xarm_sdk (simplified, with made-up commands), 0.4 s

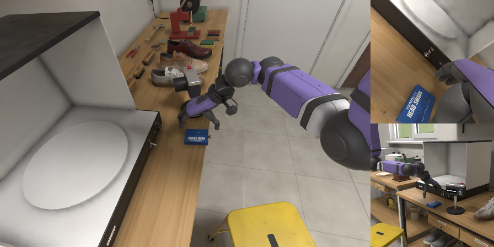R 299 -198 84, 0 -1 -100, 99 10 0, 93, tips 15 -15 119, 21 109 116, 4 110 119, -13 111 117, -28 106 95. Base. Camera 210 219 560, 21 -65 -73, -97 -22 -9
arm.set_servo_cartesian([299.0, -198.3, 84.2, 179.9, 0.5, 95.9])
arm.set_gripper_position(850)
arm.move_thumb(14.8, -15.5, 119.3)
arm.move_index(21.2, 109.1, 116.1)
arm.move_middle(4.3, 110.3, 119.5)
arm.move_ring(-12.6, 110.7, 116.5)
arm.move_little(-28.5, 106.4, 94.6)
base.move(0.0, 0.0, 0.0)

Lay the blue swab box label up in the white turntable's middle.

arm.set_servo_cartesian([303.5, -199.8, 75.0, 179.9, 0.5, 95.9])
arm.move_thumb(14.8, -12.5, 120.3)
arm.move_index(21.2, 107.1, 117.1)
arm.move_middle(4.3, 111.3, 119.5)
arm.move_ring(-12.6, 108.7, 117.5)
arm.move_little(-28.5, 104.4, 95.6)
base.move(-1.2, 0.0, 0.0)
